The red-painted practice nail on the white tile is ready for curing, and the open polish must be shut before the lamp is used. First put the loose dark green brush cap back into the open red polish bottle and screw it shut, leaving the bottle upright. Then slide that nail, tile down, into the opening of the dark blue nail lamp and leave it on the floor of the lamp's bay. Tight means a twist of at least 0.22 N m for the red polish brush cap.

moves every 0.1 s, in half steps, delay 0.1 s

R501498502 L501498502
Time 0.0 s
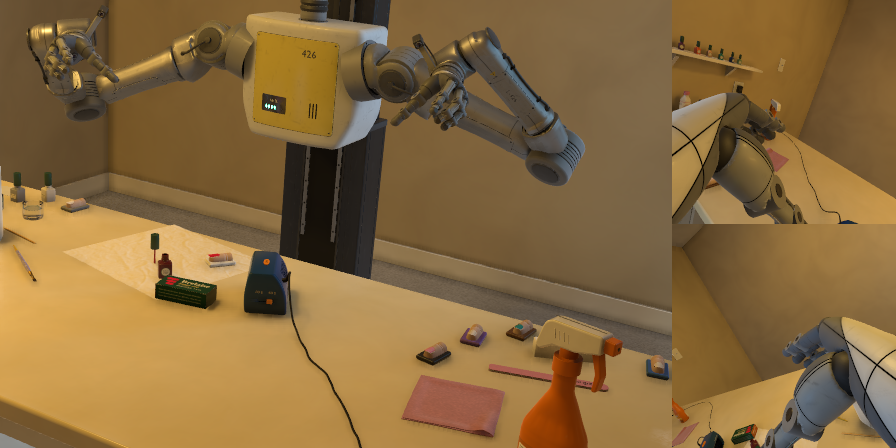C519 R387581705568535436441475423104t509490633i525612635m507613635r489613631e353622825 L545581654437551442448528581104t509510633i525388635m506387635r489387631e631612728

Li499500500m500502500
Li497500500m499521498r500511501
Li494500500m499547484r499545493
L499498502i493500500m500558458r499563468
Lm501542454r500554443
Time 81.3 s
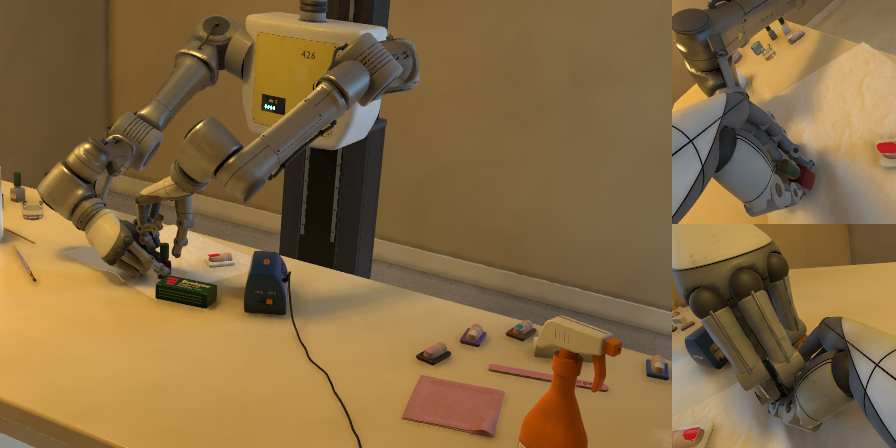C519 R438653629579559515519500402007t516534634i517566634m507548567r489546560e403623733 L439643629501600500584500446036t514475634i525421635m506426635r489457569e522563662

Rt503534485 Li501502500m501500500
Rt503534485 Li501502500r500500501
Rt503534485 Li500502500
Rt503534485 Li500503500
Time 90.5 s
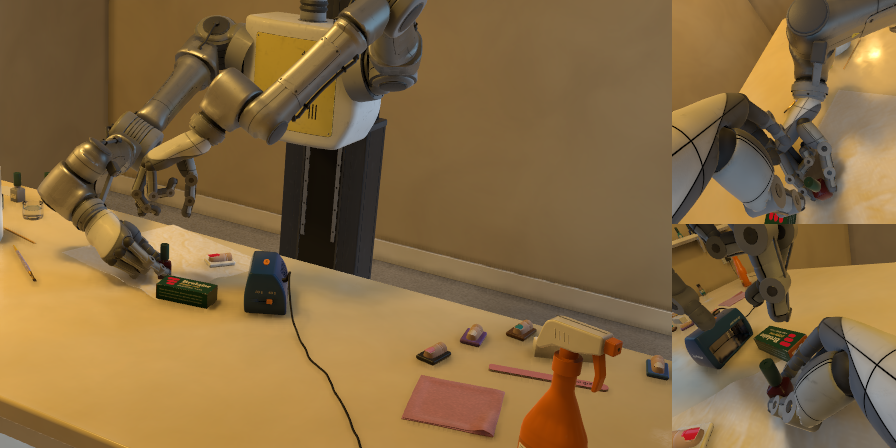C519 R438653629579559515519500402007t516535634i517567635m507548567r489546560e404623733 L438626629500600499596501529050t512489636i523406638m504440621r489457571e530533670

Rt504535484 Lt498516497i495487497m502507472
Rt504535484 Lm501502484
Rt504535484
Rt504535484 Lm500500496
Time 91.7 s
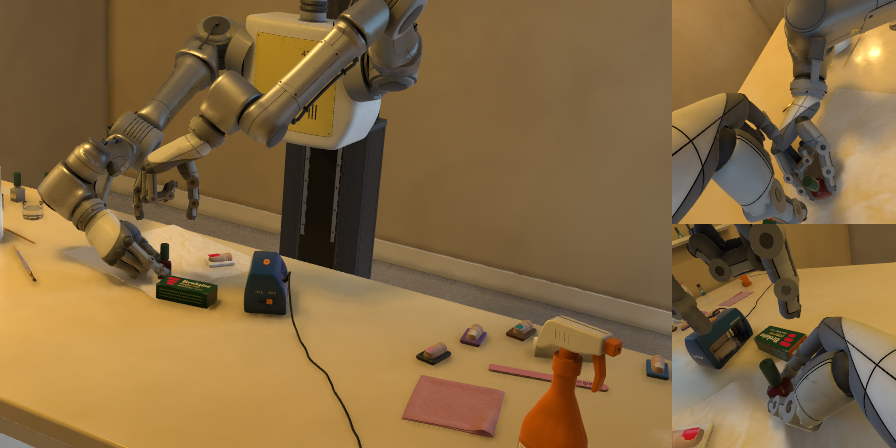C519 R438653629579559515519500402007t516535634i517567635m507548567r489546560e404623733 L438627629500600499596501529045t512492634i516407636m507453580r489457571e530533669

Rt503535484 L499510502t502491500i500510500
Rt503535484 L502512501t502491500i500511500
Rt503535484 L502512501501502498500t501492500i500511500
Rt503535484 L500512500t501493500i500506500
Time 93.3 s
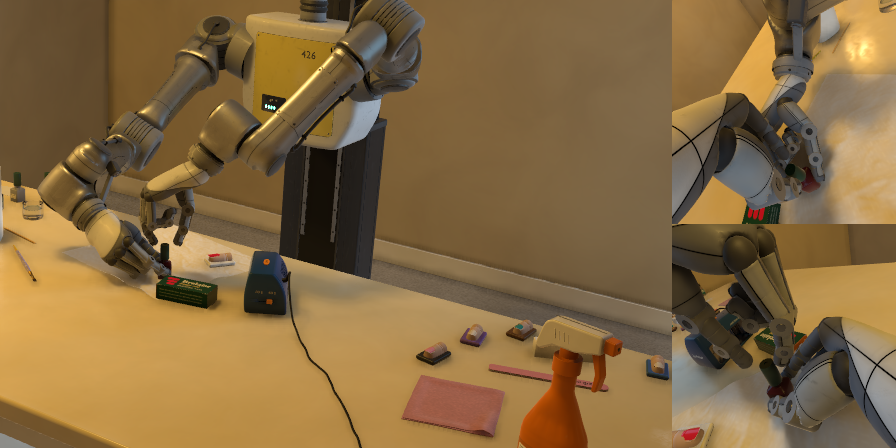C519 R438653629579559515519500402007t516535634i517567635m507548567r489546560e404623733 L439639628500600500597500525014t515471635i516429635m507453580r489457572e530543665

Rt503535484 L499510502
Rt503535484 L499508502
Rt503535484 L499506502
Rt503535484 L499506502
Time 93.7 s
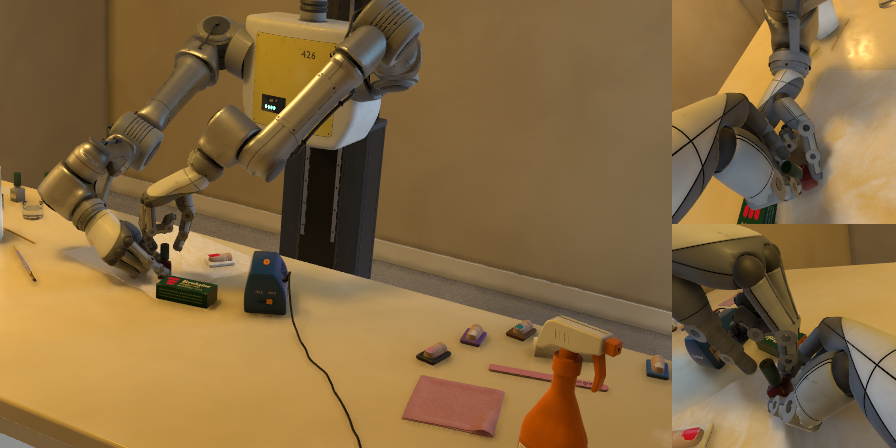C519 R438653629579559515519500402007t516535634i517567635m507548567r489546560e404623733 L439642628501600500597499525014t515471635i516429635m507453580r489457572e529545665

Rt503535484 L499504502
Rt503535484
Rt503535484 L499500502
Rt503535484
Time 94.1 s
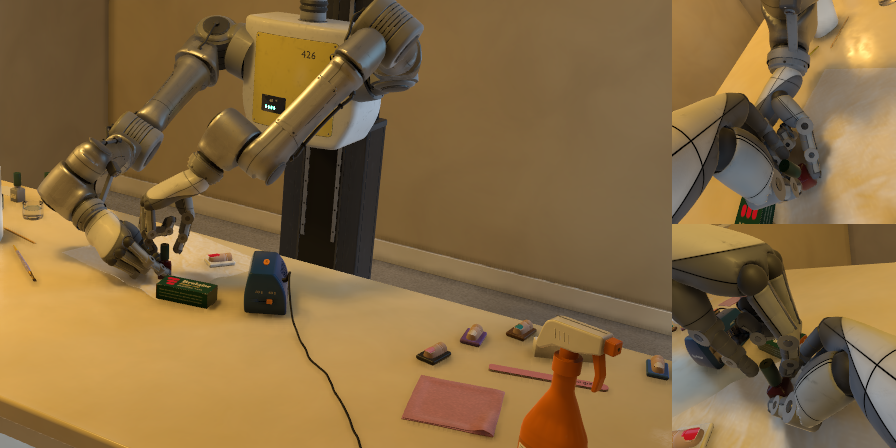C519 R438653629579559515519500402007t516535634i517567635m507548567r489546560e404623733 L439643628500600500597500525014t515471635i516429635m507453580r489457572e529546665

Rt503535484
Rt502535484
Rt502535484
Rt502535484 Lt501495499i500502500
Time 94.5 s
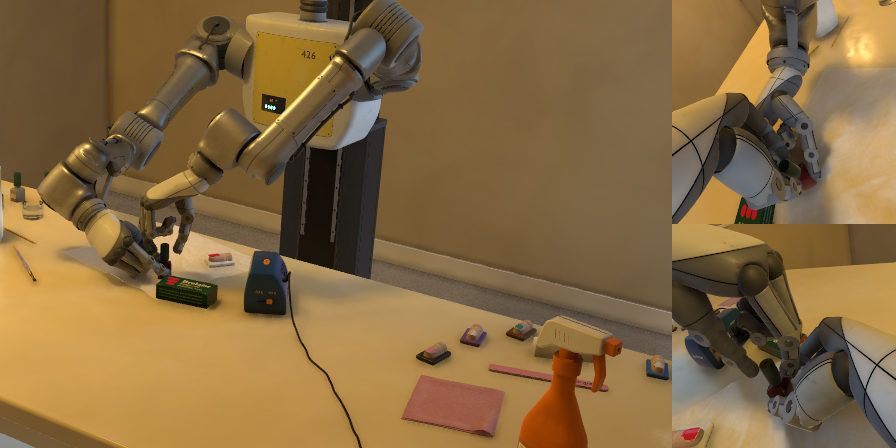C519 R438653629579559515519500402007t516535634i517567635m507548567r489546560e404623733 L439643628500600500597500525014t515471635i516429635m507453580r489457572e529546665

Rt502535484 Lt501493499i500504500
Rt502535484 Lt501494500
Rt502535484 Li500504500
Rt502535484 Lt500497500i500504500
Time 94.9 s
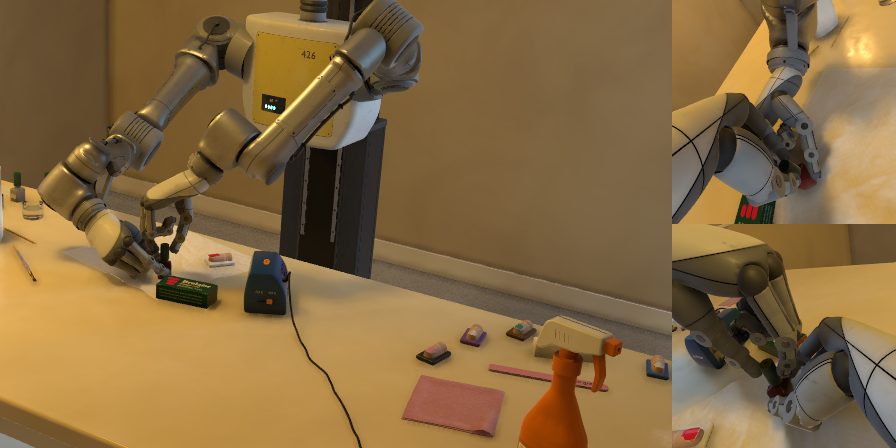C519 R438653629579559515519500402007t516535634i517567635m507548567r489546560e404623733 L439643628500600500597500525006t516465634i516432635m507453580r489457572e529546665

Rt502535484 Lt501495500i501504500
Rt502535484 Lt501497500i501505500
Rt502535484 Lt501489496i502511496m500500499r500500499
Rt502535484 Lt503476490i504523490m500500497r500500497
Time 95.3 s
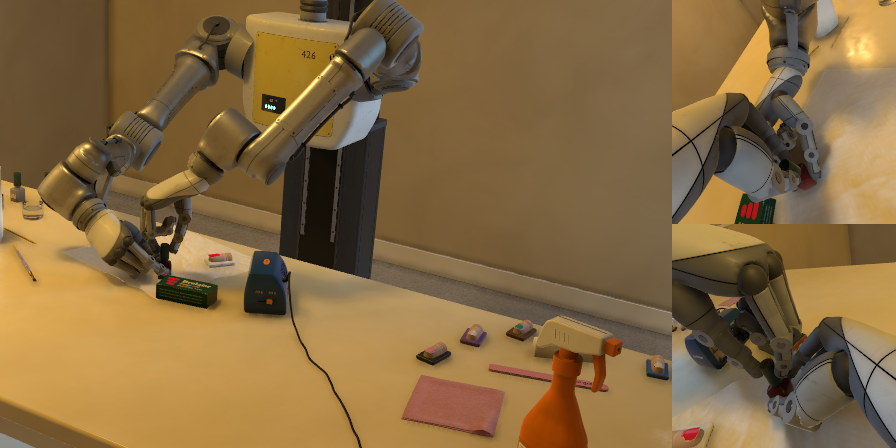C519 R438653629579559515519500402007t516535634i517567635m507548567r489546560e404623733 L439643628500600500597500525003t516463635i517435636m507453580r489457572e529546665

Rt502535484 Lt504464482i506533482m500500496
Rt502535484i506469485 Lt504466483i506532483r500500497
Rt502535484 Lt504466484i506533483m500500497r500500497
Rt502535484 Lt504467484m500500497r500500497
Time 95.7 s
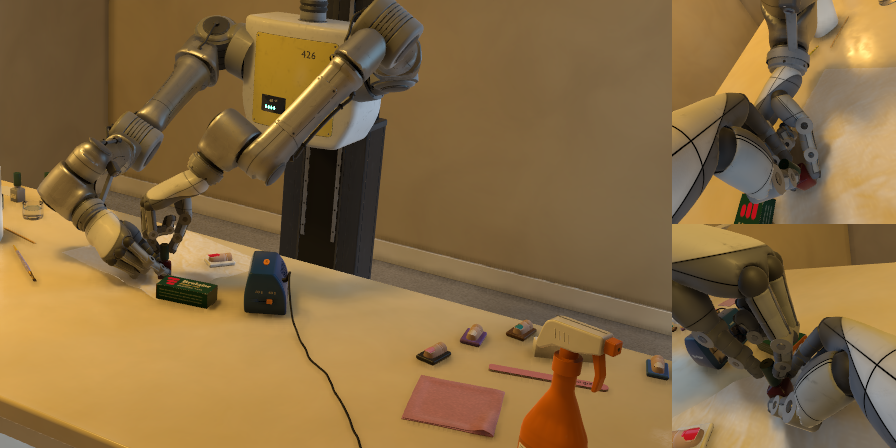C519 R438653629579559515519500402007t516535634i517567635m507548567r489546560e404623733 L439643628500600500597500525000t517461634i518437635m507453576r489457568e529546664

Rt502535484 Lt504467484m500500497r500500497
Rt502534484 L500498500t504466483m500500497r500499497
Rt502534484 Lt504466484m500500497r500499497
Rt502534484 Lt504466484m500500497r500499497
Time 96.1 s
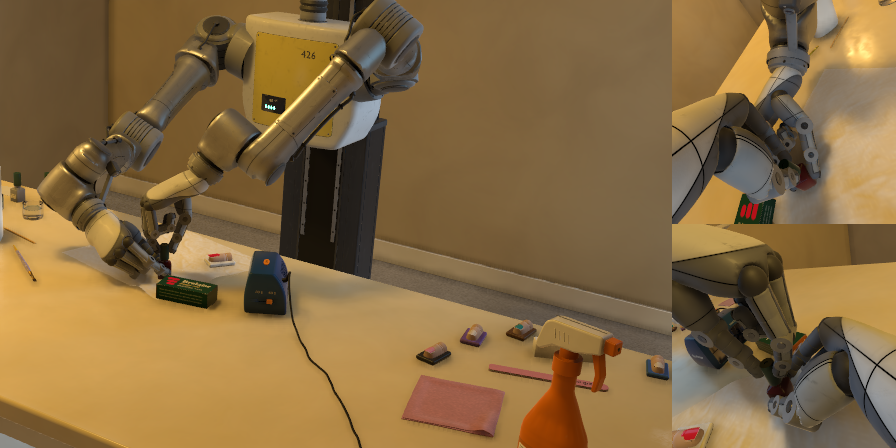C519 R438653629579559515519500402006t516535634i517567635m507548567r489546560e404623733 L439643628500600500597500525000t517461634i517437635m507453572r489456564e529546664

Rt502534485 Lt504467484m500500497r500499497
Rt502534485 Lt504466484m500499497
Rt502534485 Lt504466484r500499499
Rt502534485 Lt504466484r500498499
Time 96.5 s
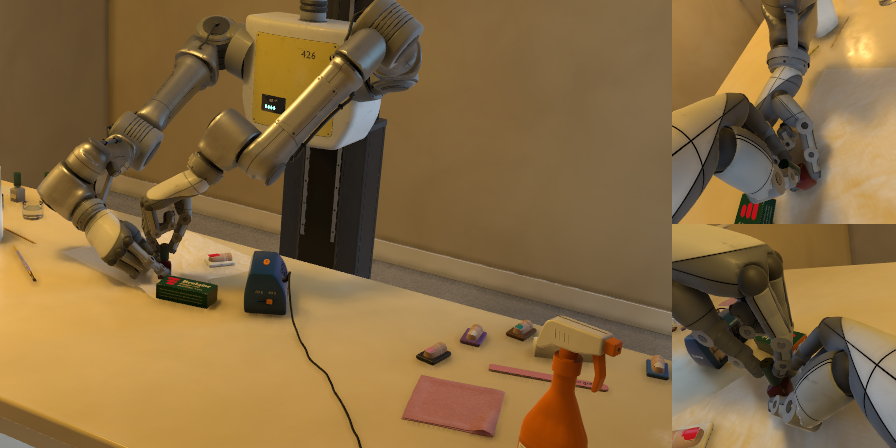C519 R438653629579559515519500402006t516535633i517567635m507548567r489546560e404623733 L439643628500600500597500525001t517461634i517437635m507452569r489455561e529546664

Rt502534485 Lt504466484
Rt502534485 L499498502500504500500t504466484
Rt502534485 L499498502500512500500t504466484
Rt502534485 L499498502500520500500t504466484
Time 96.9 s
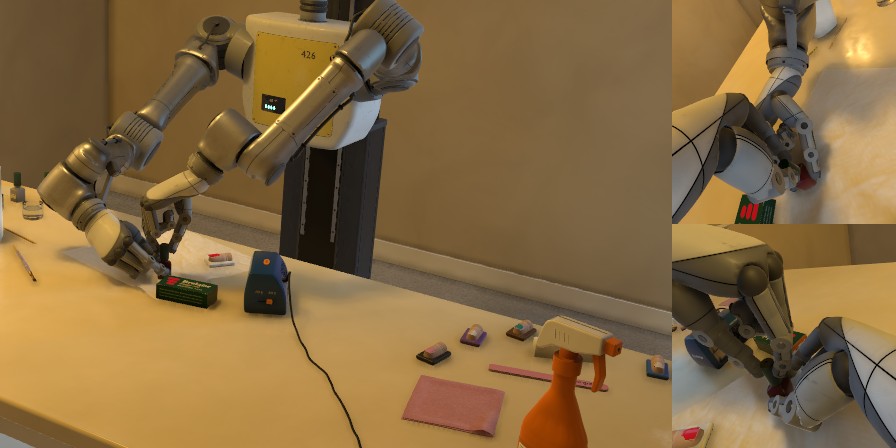C519 R438653629579559515519500402006t516535634i517567635m507548567r489546560e404623733 L439643628500600500597500523001t517461634i517437635m507451568r489453560e530546664

Rt502534485 L499498502500530500500t504466484
Rt502534485 L499498502500536500500t504467484
Rt502534484 L499498502500540500500t504467484
Rt502534484 L499498502500536500500t504467484
